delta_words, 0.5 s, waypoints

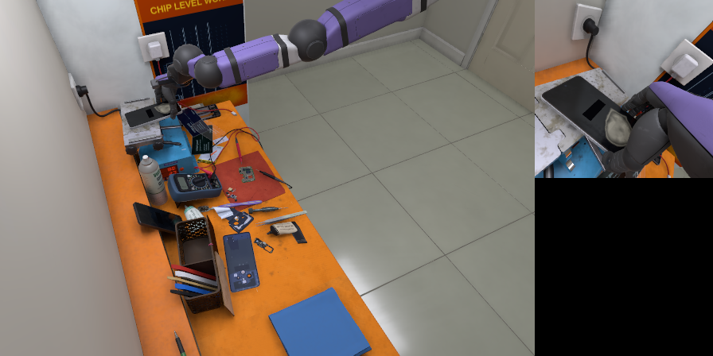R -300 700 912, -13 99 -6, -59 -3 81, 68, tips 16 5 123, 21 90 123, 4 88 123, -12 85 120, -27 84 106. Base. Camera 877, 0 74 67, 100 0 0

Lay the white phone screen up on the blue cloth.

R up 27 tipaway 0 close 15t502543489i500475501m500485498r500495500 B500500500
